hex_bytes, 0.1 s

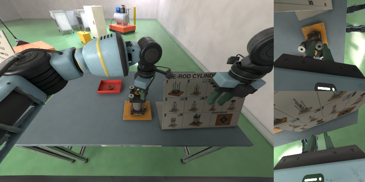R 311 284 225, -1 100 0, 100 1 -9, 30. L 36 324 296, 0 100 0, -45 0 -89, 25. Base. Head 0 45. Camera 504, 0 71 71, 100 0 0

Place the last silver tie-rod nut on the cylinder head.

800800800800800800B9F8027FA80B800800800D4F800800800800800
